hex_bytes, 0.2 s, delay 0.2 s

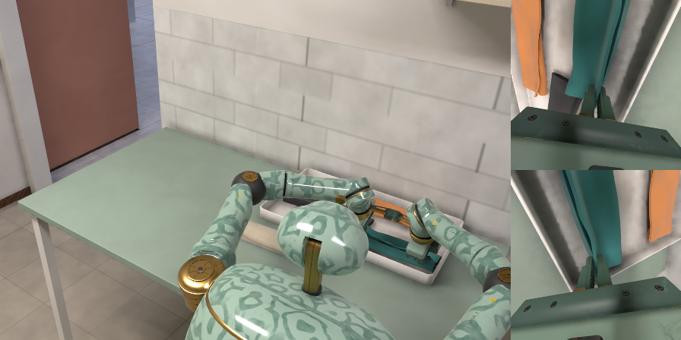R 487 928 1133, 24 91 33, 53 -41 74, 7. L 337 927 1237, 23 91 34, -53 41 -74, 7. Base. Camera 972, 1 50 87, 100 -2 0

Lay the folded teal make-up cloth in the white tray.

7F87F480880E805800F2B800800800800800800F55800800800
